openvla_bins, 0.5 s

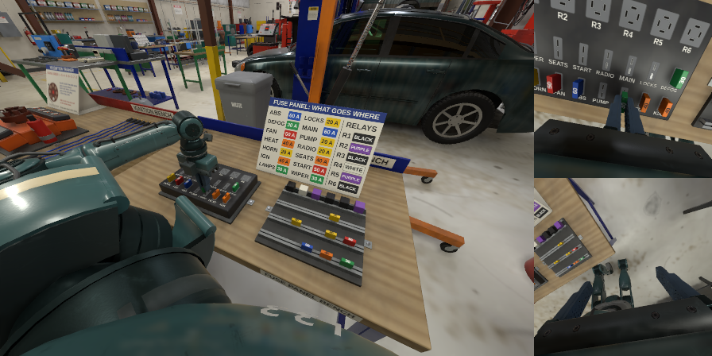R 395 7 64, 0 77 64, 73 44 -52, 110. L -203 26 596, -1 76 65, 91 28 -31, 8. Base. Head 43 40. Camera 486, 0 -77 -64

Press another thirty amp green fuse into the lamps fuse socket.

128 128 128 128 128 128 255 128 134 133 128 128 128 0 128 128 128 128 128
